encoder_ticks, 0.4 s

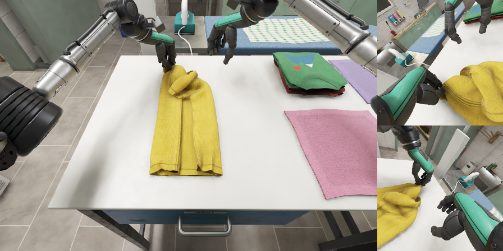R joints 87 27 -65 63 80 -67 -2, 673 -98 993, -7 10 -99, 83 56 0, 48, tips 15 16 124, 21 78 125, 4 78 125, -13 79 121, -27 81 110. L joints 79 13 -48 46 66 -67 -13, 702 69 934, -7 -11 -99, -81 59 -1, 0, tips 17 -49 121, 18 -60 126, 3 -52 124, -12 -51 122, -27 -52 110. Torso joints 235. Base. Head 0 42. Camera 141 0 1282, 65 0 -76, 0 -100 0
3043,2358,1312,2760,2960,1290,2031,48,15,16,124,21,78,125,4,78,125,-13,79,121,-27,81,110,2948,2194,1500,2571,2798,1289,1897,0,17,-49,121,18,-60,126,3,-52,124,-12,-51,122,-27,-52,110,235,0,0,2048,2047,2526

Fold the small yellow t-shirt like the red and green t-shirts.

3048,2340,1312,2726,2962,1290,2016,55,15,12,124,21,82,125,4,82,125,-13,82,121,-27,84,109,2948,2180,1497,2541,2791,1304,1888,0,20,-74,105,20,-36,116,4,-46,120,-12,-51,122,-27,-52,110,235,0,0,2048,2046,2526
